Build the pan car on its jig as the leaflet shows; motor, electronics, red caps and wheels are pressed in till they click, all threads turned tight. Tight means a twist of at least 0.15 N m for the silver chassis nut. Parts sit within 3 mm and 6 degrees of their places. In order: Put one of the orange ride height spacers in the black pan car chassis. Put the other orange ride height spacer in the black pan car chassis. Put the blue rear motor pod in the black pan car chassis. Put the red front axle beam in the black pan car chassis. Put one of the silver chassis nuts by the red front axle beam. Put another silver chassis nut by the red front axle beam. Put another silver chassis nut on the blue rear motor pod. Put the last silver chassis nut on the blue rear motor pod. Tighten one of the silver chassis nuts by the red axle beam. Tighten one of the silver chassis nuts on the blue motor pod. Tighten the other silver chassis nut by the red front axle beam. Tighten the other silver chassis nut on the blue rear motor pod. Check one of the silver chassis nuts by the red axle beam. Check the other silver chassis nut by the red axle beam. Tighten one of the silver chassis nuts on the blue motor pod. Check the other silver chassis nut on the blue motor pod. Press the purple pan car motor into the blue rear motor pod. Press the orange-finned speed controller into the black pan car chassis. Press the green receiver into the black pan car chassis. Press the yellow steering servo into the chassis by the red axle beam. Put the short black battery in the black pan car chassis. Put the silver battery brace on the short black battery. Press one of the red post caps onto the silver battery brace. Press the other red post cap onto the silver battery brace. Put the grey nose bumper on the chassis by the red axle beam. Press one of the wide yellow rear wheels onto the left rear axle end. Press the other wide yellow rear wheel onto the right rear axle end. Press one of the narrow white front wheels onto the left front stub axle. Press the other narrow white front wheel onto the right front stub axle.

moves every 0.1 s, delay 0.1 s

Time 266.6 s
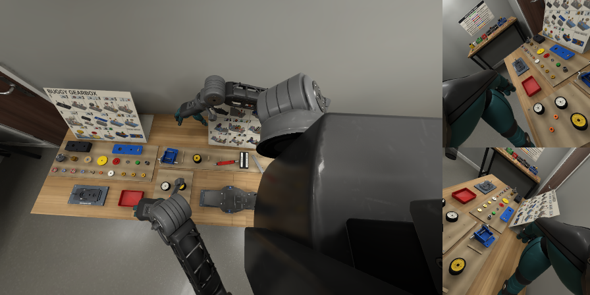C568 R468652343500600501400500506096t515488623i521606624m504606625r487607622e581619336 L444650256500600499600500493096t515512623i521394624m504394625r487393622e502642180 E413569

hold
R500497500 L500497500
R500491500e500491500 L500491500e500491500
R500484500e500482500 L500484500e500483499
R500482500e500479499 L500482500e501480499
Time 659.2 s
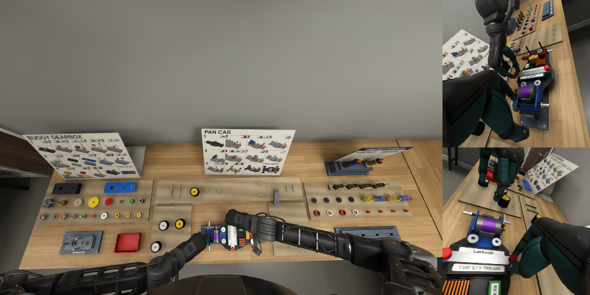C569 R516708237498599490408502540003t515534624i516559626m506544569r490540561e619624216 L476695216499600500418499443036t515489624i515417625m506456574r490460566e371614202 E500569

R500499500
R500497500
hold
hold
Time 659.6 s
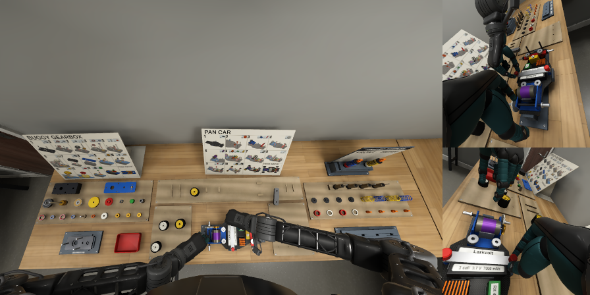C569 R516708237498599490408502540003t515534624i516559626m506544567r490541560e619624216 L476695216499600500418499443036t515489624i515417625m506456574r490460566e371614202 E500569

hold
R500496500
R500492500
R500493500
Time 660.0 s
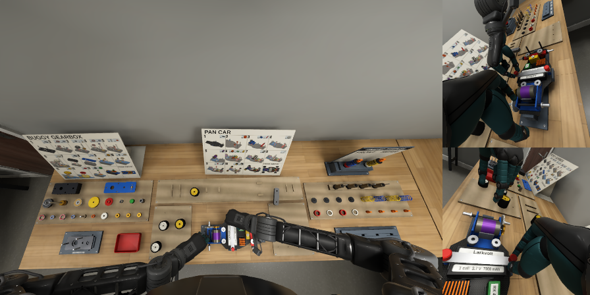C569 R516707237498599490408502540003t516534624i516559626m506544567r490541560e619624216 L476695216499600500418499443036t515489624i515417625m506456574r490460566e371614202 E500569

hold
hold
hold
R500502500498500502500
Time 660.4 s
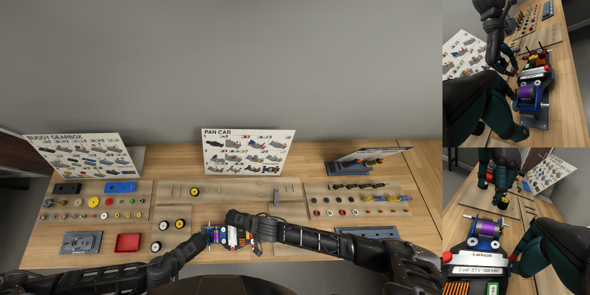C569 R516705237498599490408502540003t516534624i516559626m506544567r490541560e620623216 L476695216499600500418499443036t515489624i515417625m506456574r490460566e371614202 E500569

R500504501497500503500
R501507502497500502500
R501509500
R500506500
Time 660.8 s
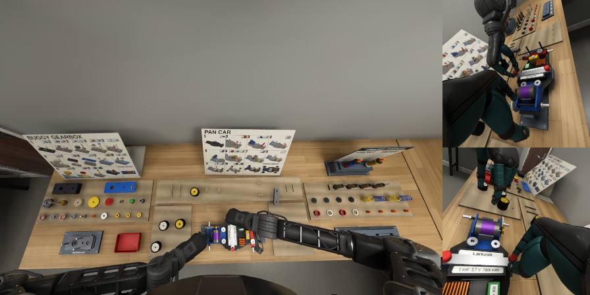C569 R516707237495599486408501540003t516534624i516559626m506544567r490541560e620623217 L476695216499600500418499443036t515489624i515417625m506456574r490460566e371614202 E500569

hold
hold
hold
Rt500502499i500498499
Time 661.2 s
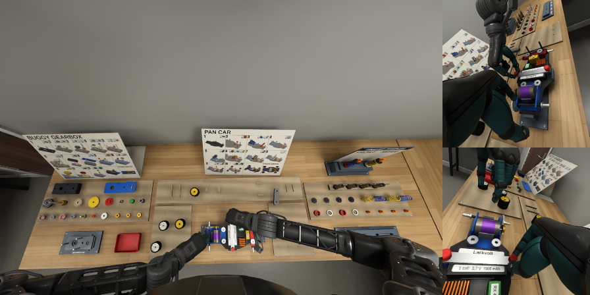C569 R516708237495599486408501540003t516534624i516559626m506544567r490541560e620623217 L476695216499600500418499443036t515489624i515417625m506456574r490460566e371614202 E500569

Rt500501500i500499500
Rt500498500i500502500
Rt500496500i499504500
Rt500493500i499508500m500500502r500500502
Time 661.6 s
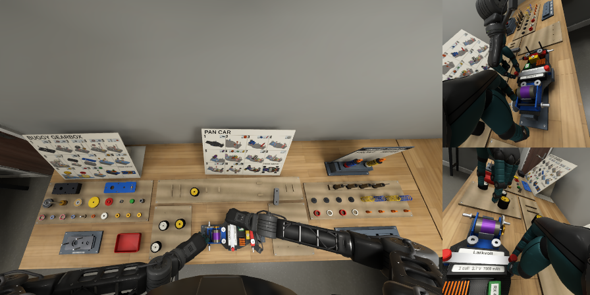C569 R516708237495599486408501540006t515532625i516560626m506544567r490541560e620623217 L476695216499600500418499443036t515489624i515417625m506456574r490460566e371614202 E500569

Rt500495500m500499503r500499504
Ri500504500m500499504r500499504
Rm500499504r500499503
Rm500500502r500500502
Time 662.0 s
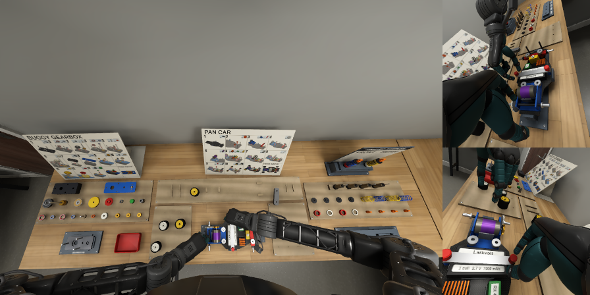C569 R516708237495599486408501540014t515526624i515567626m507543571r490540564e620623217 L476695216499600500418499443036t515489624i515417625m506456574r490460566e371614202 E500569

Ri500499500m500500502
R500497500r500500501
R499490500t500501500
R499486500
R500487500
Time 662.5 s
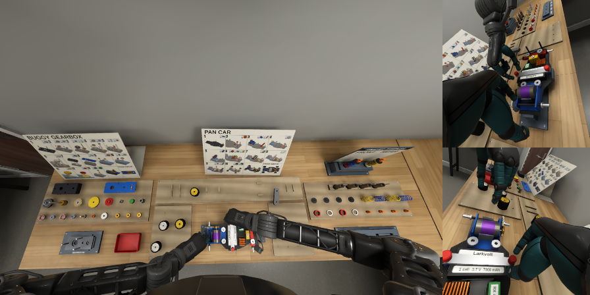C569 R516707237495599486408501540014t515526624i515567626m507543573r490540566e620623217 L476695216499600500418499443036t515489624i515417625m506456574r490460566e371614202 E500569

R497492500503500498500
R491496501507500496500
R487499501510500495500
R489500501509500496500
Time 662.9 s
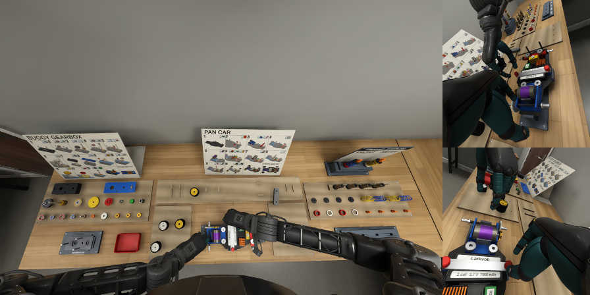C569 R515703237497599489408502540013t515527624i515567626m507543574r490540566e619624216 L476695216499600500418499443036t515489624i515417625m506456574r490460566e371614202 E500569

R493501501506500497500e492508496
R496502501e495504500
R499504500e498502500
R500505499501500500500e499501499
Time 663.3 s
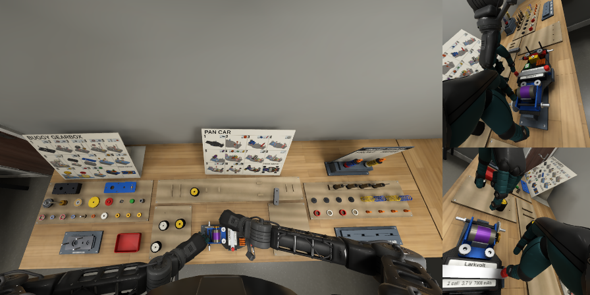C569 R511703238502600500408502540013t515527624i515567626m507543574r490540566e616628214 L476695216499600499418499443036t515489624i515417625m506456574r490460566e371614202 E500569

R500507500
R500509500
R501514500
R501519500
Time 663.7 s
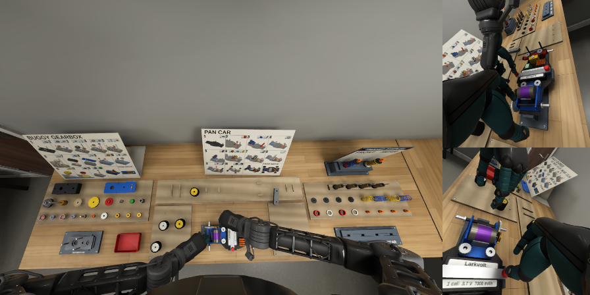C569 R511707237502600501408502539014t516526624i515567626m507543574r490540566e616630213 L477697215499600500418499443036t515489624i515417625m506456574r490460566e372615200 E500569

R502521500t500502500
hold
Rt500505501
hold
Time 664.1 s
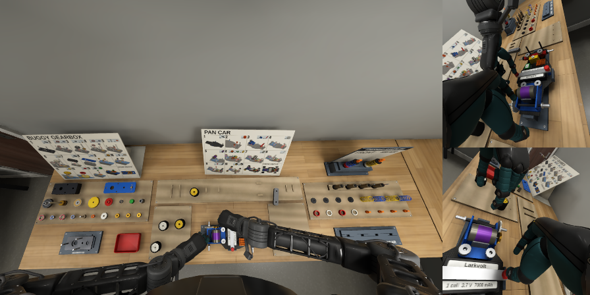C569 R510707237503600500408503539016t514524624i515567626m507543574r490540566e615631213 L477697215499600500418499443036t515489624i515417625m506456574r490460566e372616200 E500569

R504516500t501505501
R504510500t501506501
R503502500
R502496500
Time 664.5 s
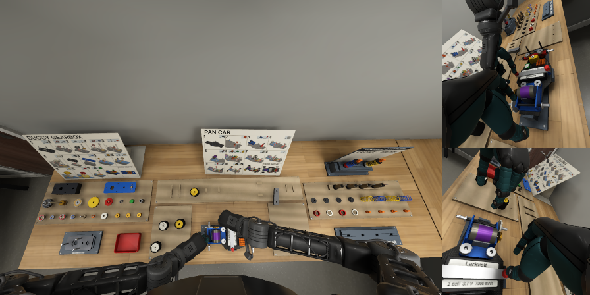C569 R510705238504600499408504539014t515526624i515567626m507543574r490540566e614629214 L476695216499600500418499443036t515489624i515417625m506456574r490460566e371614202 E500569

R504493500498500503500
R509494500493500505500t500499500
R512498500491500506500t500497499
R512500499491500505500
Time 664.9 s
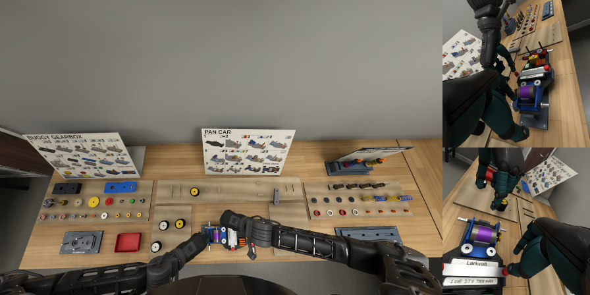C569 R511703238502600497408503540010t515530625i515567626m507543574r490540566e618626215 L476695216499600499418499443036t515489624i515417625m506456574r490460566e371613202 E500569

R508504499494500504500
R504511500t500499500
R501515499
R499513499
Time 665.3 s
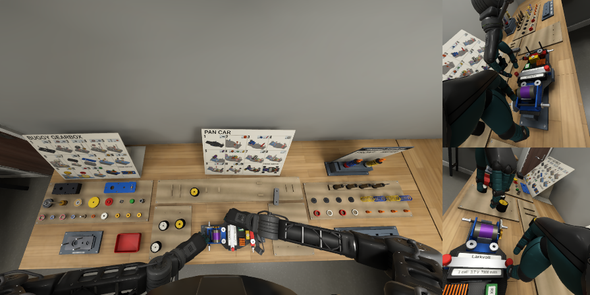C569 R516705237495599487408501540013t515527624i515567626m507543574r490540566e621622217 L476695216499600500418499443036t515489624i515417625m506456574r490460566e371614202 E500569

R499509500
R500505501
hold
hold
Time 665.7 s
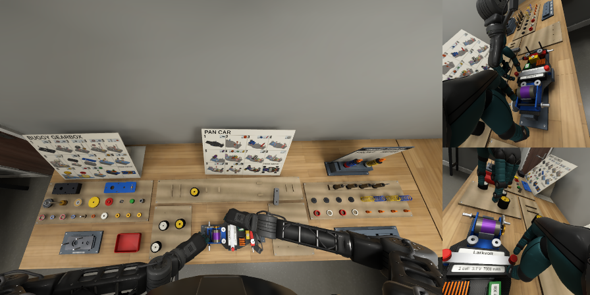C569 R516709237495599487408501540013t515527624i515567626m507543574r490540566e619623217 L476695216499600500418499443036t515489624i515417625m506456574r490460566e371614202 E500569

hold
Rt500505500i500494500
hold
Rt500505500i500493500
Rt500504500i501493500
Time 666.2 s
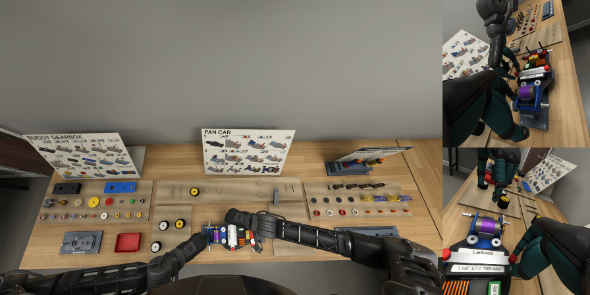C569 R516709237495599487408501540007t515531624i515562626m507543574r490540566e619623217 L476695216499600500418499443036t515489624i515417625m506456574r490460566e371614202 E500569

Rt500504500
Rt500503499i501495498
Rt501507497i501492496m500500498r500501498
Rt501510497i501490496m500500497r500500497
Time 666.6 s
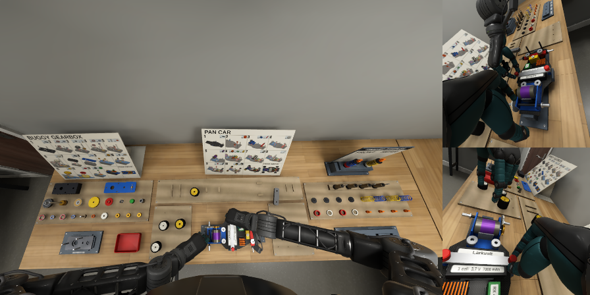C569 R516709237495599487408501540004t515532625i516559626m507543574r490540566e619623217 L476695216499600500418499443036t515489624i515417625m506456574r490460566e371614202 E500569

Rm500500497r500500497
Rt501506498i501494498m500500497r500500497
Rt501503499i501496499m500500497r500500497
Rm500500497r500501497
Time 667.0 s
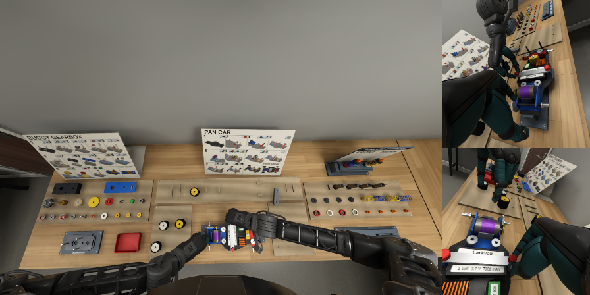C569 R516709237495599487408501540003t515533624i516558625m507543570r490540562e619623217 L476695216499600500418499443036t515489624i515417625m506456574r490460566e371614202 E500569

Rt501504499m500501498
R500499499i500496499r500501500
R500498499
R500497500
R500498500
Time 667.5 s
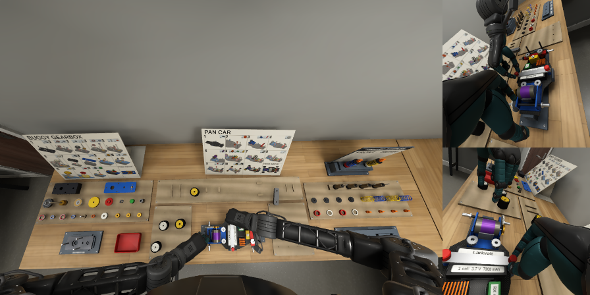C569 R516709237495599487408501540004t515532624i516559626m507544567r490542560e620623217 L476695216499600500418499443036t515489624i515417625m506456574r490460566e371614202 E500569

Rt501505499i501494498
Rt501506499i501493498r500500499
Rt501507498i501492497m500500498r500500498
Rt501503499i501496499m500500499r500500499
R500500500t500499500i500501500m500500501r500500501
Rt500498500i500503500m500500501
Rt500496500i499504500
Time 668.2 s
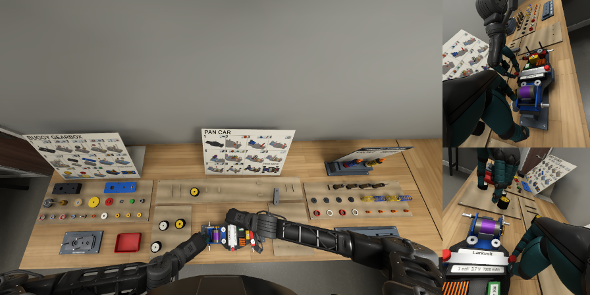C569 R516708237495599487408501540005t515532624i516559626m507544567r490542559e620623217 L476695216499600500418499443036t515489624i515417625m506456574r490460566e371614202 E500569

R500497500t500489500i499512500m500500502r500500502
R502493500t500479500i499522500r500499504
R502488501499501500500t500470500i499531499r500499504
R502485501t500469499i500533498m499499505r500499504
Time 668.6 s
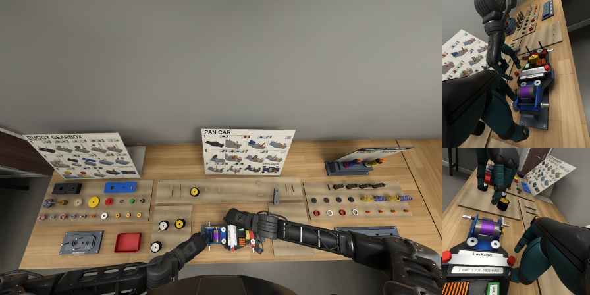C569 R516706237495599487408501540030t515516624i515577626m507544569r490541563e620623217 L476695216499600500418499443036t515489624i515417625m506456574r490460566e371614202 E500569

R507488504500504499500t501477499i501523498
R518496508501510499500
R530504513501518498500t500496499
R540507518501525497500m500500501
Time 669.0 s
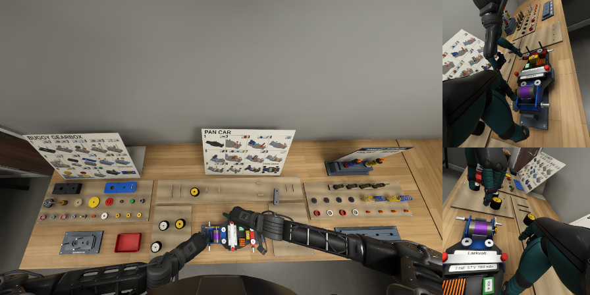C569 R521703240495599488413501549071t515489623i515606624m506543574r490540566e623619215 L476695216499600499418499443036t515489624i515417625m506456574r490460566e371614202 E500569

R546509521502529497500
R549510522502531496500e511485472
R550510523502532496500
R550509525502532496500
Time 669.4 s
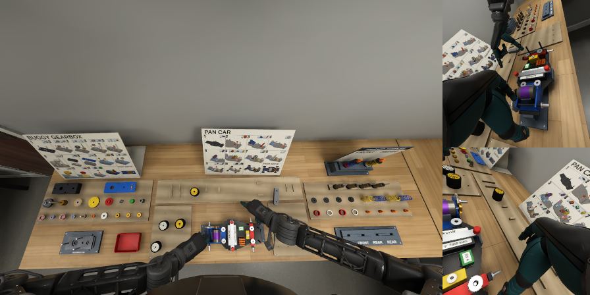C569 R540706248495600492440504580072t515488623i515606624m506543574r490540566e629613203 L476695216499600499418499443036t515489624i515417625m506456574r490460566e371614202 E500569

R550510523502532496500
R550510523502532496500
R548510522502531496500
R546509522502529496500e496503492
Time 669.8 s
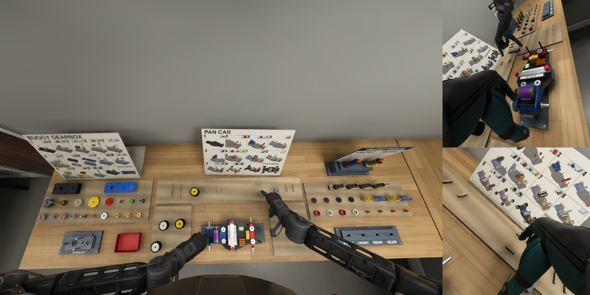C569 R559709256497600496477503597072t515488623i515606624m506543574r490540566e630610194 L476695216499600499418499443036t515489624i515417625m506456574r490460566e371614202 E500569

R538508518502525497500e496505496
R529506514501519497500
R517504508500512498500
R507501503
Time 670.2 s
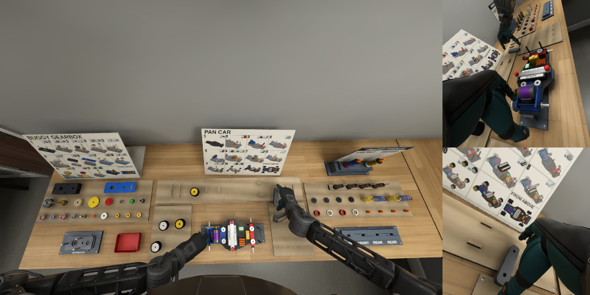C569 R575712264501600500512500599072t515488623i515606624m506543574r490540566e628611192 L476695216499600500418499443036t515489624i515417625m506456574r490460566e371614202 E500569

hold
hold
hold
hold
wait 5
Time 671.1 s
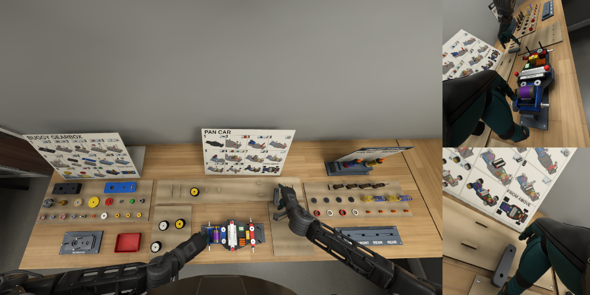C569 R577712265502600499517500599072t515488623i515606624m506543574r490540566e628612191 L476695216499600500418499443036t515489624i515417625m506456574r490460566e371614202 E500569

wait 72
R500508501t500502501i500497501
R499515501
R499517501
R500514500
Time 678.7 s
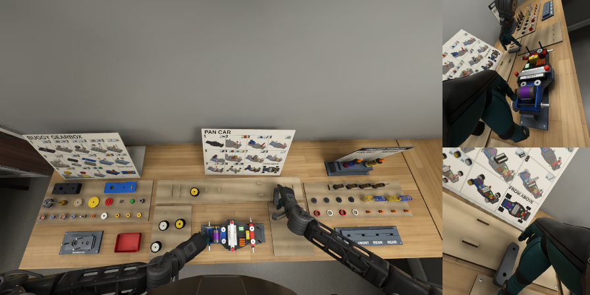C569 R577715265502600499517500599070t515489623i515603624m506543574r490540566e626614191 L476695216499600500418499443036t515489624i515417625m506456574r490460566e371614202 E500569

R500508500
hold
hold
hold
R500500500t500505501i500493501
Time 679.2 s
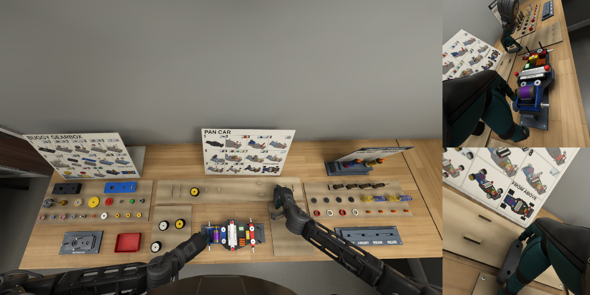C569 R577719265502600499517500599068t515490624i515603625m506543574r490540566e624617191 L476695216499600500418499443036t515489624i515417625m506456574r490460566e371614202 E500569

hold
Rt500505500i500494500
Rt500504500i500496500
Rt500504500i500496500
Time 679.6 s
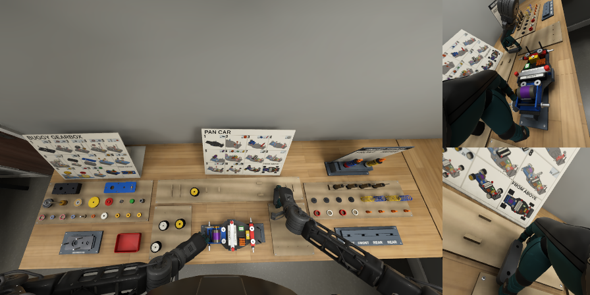C569 R577719265502600499517500599059t515496624i516595625m506543574r490540566e624617191 L476695216499600500418499443036t515489624i515417625m506456574r490460566e371614202 E500569

Rt500507501i500493501m500500499
Rt500515502i500485501m500500497r500500497
Rt501523502i501477501
Rm501500497r500500497
Rt501523501i501476500m501500497r500500497
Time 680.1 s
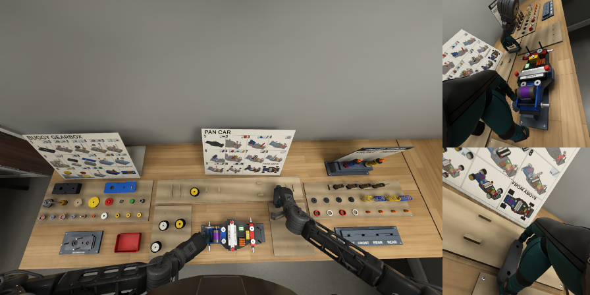C569 R577719265502600499517500599056t515498625i515593626m506543572r490540563e624617191 L476695216499600500418499443036t515489624i515417625m506456574r490460566e371614202 E500569

Rm500500497
Rm500500497r500500497
hold
R499493498t500523501m500500497r500501497
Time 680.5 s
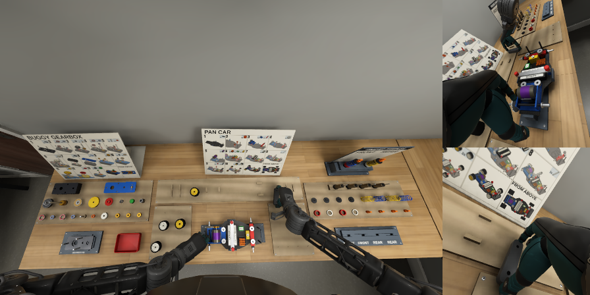C569 R577719265502600499517500599056t516498625i515593626m506543568r490540560e624617191 L476695216499600500418499443036t515489624i515417625m506456574r490460566e371614202 E500569

R497481495500499500500
R491470487500498500500m500500497r500501498
R483463476500497500500
R476462465500496500500m500501498r500501499
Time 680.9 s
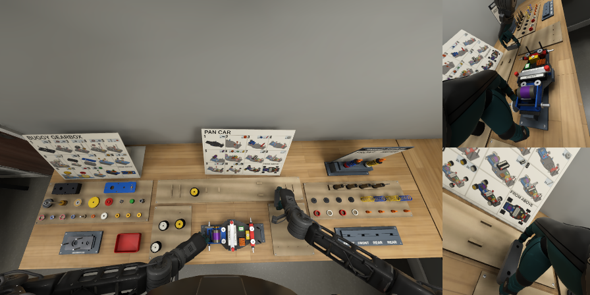C569 R575712263502600500515500599055t515498625i515593626m506544565r490541557e627612190 L476695216499600500418499443036t515489624i515417625m506456574r490460566e371614202 E500569

R472465458500495500500e509481492
R469474455500494500500
R467484452500493500500
R466492451500493500500
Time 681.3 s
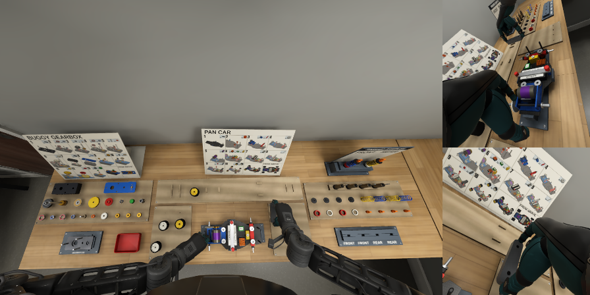C569 R561697244502600500506500600056t515498625i515593626m506545563r490542556e631605186 L476695216499600499418499443036t515489624i515417625m506456574r490460566e371614202 E500569

R467498452500494500500
R473503460500495500500
R480507470500496500500
R488507483
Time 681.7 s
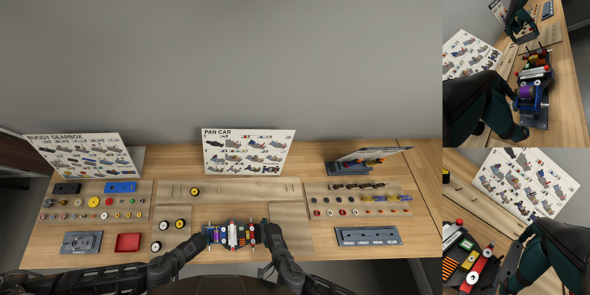C569 R548697225502600500498500600056t515498625i515593626m506545563r490542556e626607176 L476695216499600499418499443036t515489624i515417625m506456574r490460566e371614202 E500569

R494504493
hold
hold
hold
hold
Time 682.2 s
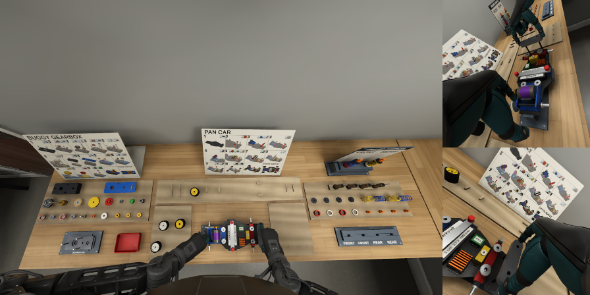C569 R546698222502600500497500600056t515498625i515593626m506545563r490542556e623609173 L476695216499600500418499443036t515489624i515417625m506456574r490460566e371614202 E500569

hold
R501499501
hold
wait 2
R500502499500499501500
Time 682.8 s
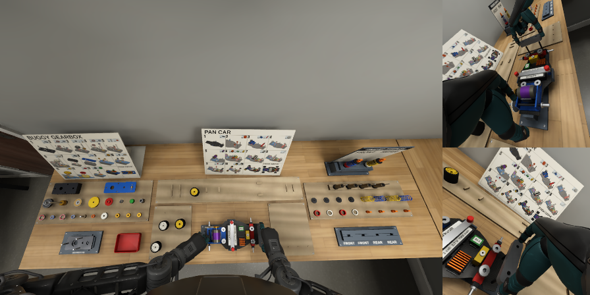C569 R546698222502600500497500600056t515498625i515593626m506545563r490542556e623608173 L476695216499600500418499443036t515489624i515417625m506456574r490460566e371614202 E500569

R500504498500499502500
R500503499500499502500t499523501r499501499
R500502500
R500504500
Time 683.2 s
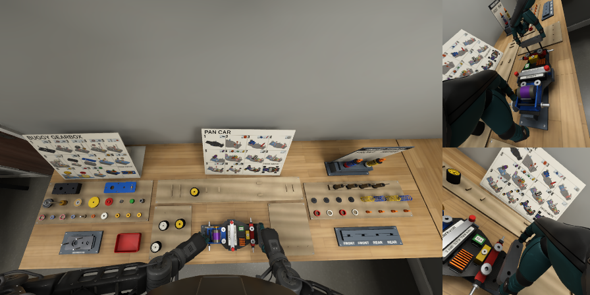C569 R546699222500600500495500600056t514498625i515593626m506545563r490543556e624608173 L476695216499600500418499443036t515489624i515417625m506456574r490460566e371614202 E500569

R500507500
hold
R500502500
hold
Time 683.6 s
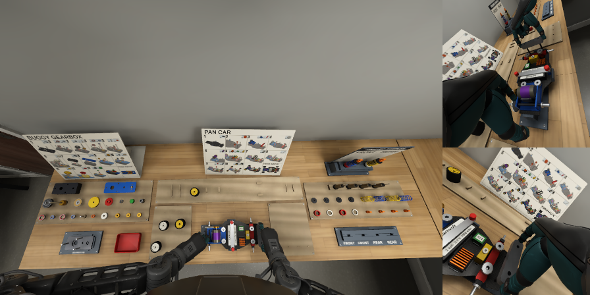C569 R546701222500600500495500600056t514498625i515593626m506545563r489543555e623609173 L476695216499600500418499443036t515489624i515417625m506456574r490460566e371614202 E500569

hold
Rt501522501
hold
R500500499
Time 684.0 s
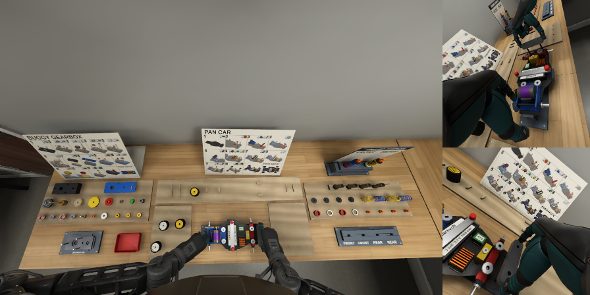C569 R546701222500600500495500600056t514498625i515593626m506545563r489543555e623609173 L476695216499600500418499443036t515489624i515417625m506456574r490460566e371614202 E500569

hold
hold
hold
R500508499
R500515499
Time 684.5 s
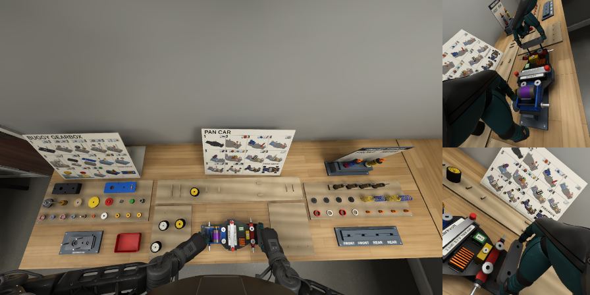C569 R546701222500600500495500600056t515498625i515593626m506545563r489543555e623609173 L476695216499600500418499443036t515489624i515417625m506456574r490460566e371614202 E500569

R500519499e494509501
R500519499e494509502
R500518500
R500516499
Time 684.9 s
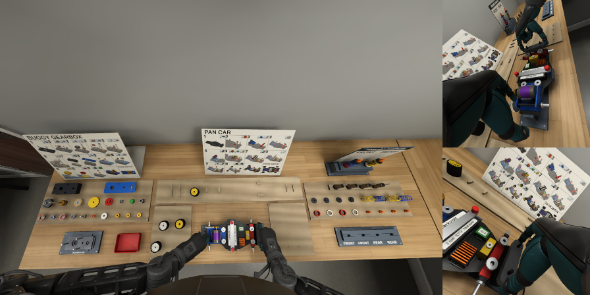C569 R546708222500600500495500600056t515498625i515593626m506545563r489543555e621612173 L476695216499600500418499443036t515489624i515417625m506456574r490460566e371614202 E500569

R500510500
hold
hold
hold
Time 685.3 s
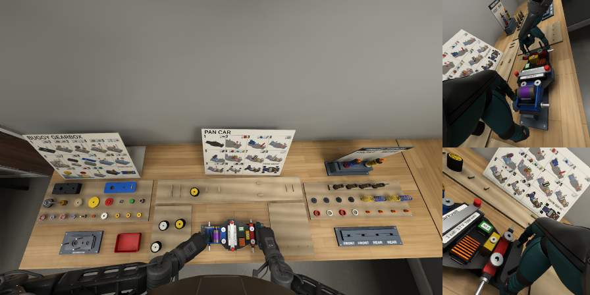C569 R546713222500600500495500600056t515498625i515593626m506545563r489543555e619614173 L476695216499600500418499443036t515489624i515417625m506456574r490460566e371614202 E500569

hold
Lt500503500i501497500m500500504
Lt500510501i504489501m499496522
Lt500518500i505482500m498475543
Lt501519499i506482499m500451543
Lt501513498i506489498m501451527
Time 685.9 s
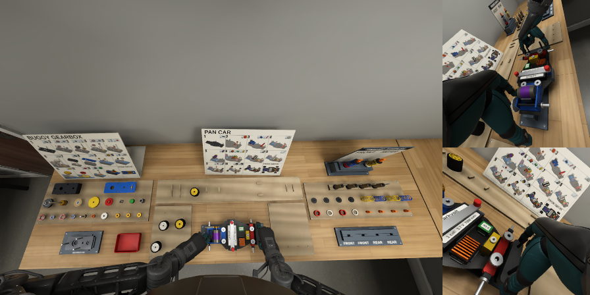C569 R546713222500600500495500600056t515498625i515593626m506545563r489543555e619614173 L476695216499600500418499443065t515503625i519402626m504443610r490460566e371614202 E500569

Li504495499m502465507
Lm501481500
hold
Rt500517501i501482501
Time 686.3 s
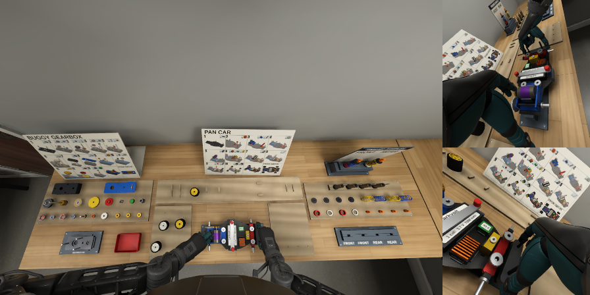C569 R546713222500600500495500600056t515498625i515593626m506545563r489543555e619614173 L476695216499600500418499443096t515512623i524394624m506396625r490460566e371614202 E500569

Rt500506501i500494501
Rt500499500i500501500 Lm500499500
Rt500497500i500503500
Rt500496500i500504500
hold
Rt500499500i500503500m500499503r500499503
R500500500i500502500m500500506r500499505
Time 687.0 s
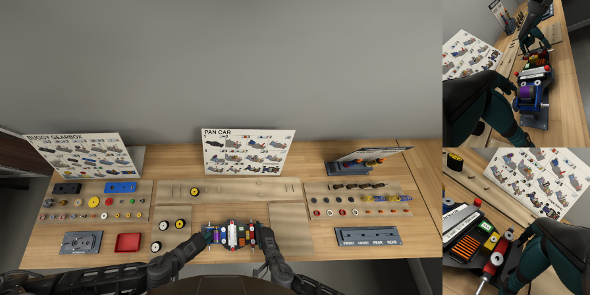C569 R546713222500600500495500600063t514493625i515598626m506545563r489543555e619614173 L476695216499600500418499443096t516512623i524394624m506394625r490460566e371614202 E500569

R500499500t500499500i500502500m500499507r501499505
R500495499m500500506r501499505
R500490498m500500505r500499505
R500485499r500499504
